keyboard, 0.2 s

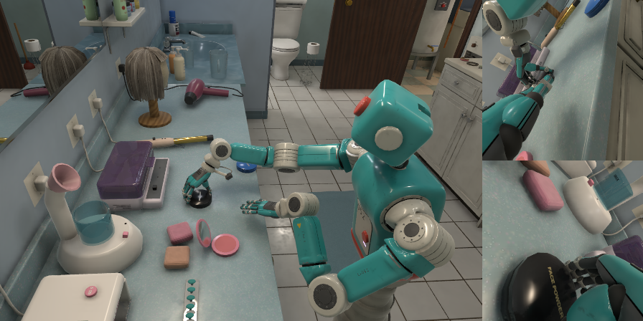R -113 652 762, -6 100 -5, -81 -8 -59, 63, tips 10 -13 79, 14 64 83, 2 60 83, -8 57 80, -18 58 72. L 82 647 666, -17 98 12, 79 21 -58, 18, tips 37 -69 49, 17 -95 64, 3 -99 70, -12 -96 64, -26 -81 57. Camera 1483, 2 56 83, 100 -3 0

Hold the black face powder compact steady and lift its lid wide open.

R> d16 r1 s3 e5 x13 L> x1
